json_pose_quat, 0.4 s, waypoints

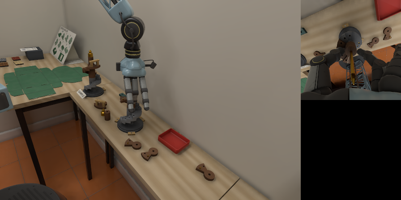R 535 -332 156, -2 -3 -100, -62 -78 4, 38, tips 0 -32 176, 30 124 157, 0 29 178, -30 124 157. Camera -22 -760 550, 74 44 -50, 55 -83 9
{"arm": {"position": [0.535, -0.332, 0.156], "rotation": [0.018, 0.943, -0.331, -0.006], "gripper": 0.038, "thumb": [0.000, -0.032, 0.176], "index": [0.030, 0.124, 0.157], "middle": [0.000, 0.029, 0.178], "ring": [-0.030, 0.124, 0.157]}}

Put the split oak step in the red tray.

{"arm": {"gripper": 0.019, "thumb": [0.000, -0.027, 0.176], "index": [0.030, 0.122, 0.159], "middle": [0.000, 0.020, 0.176], "ring": [-0.030, 0.122, 0.159]}}
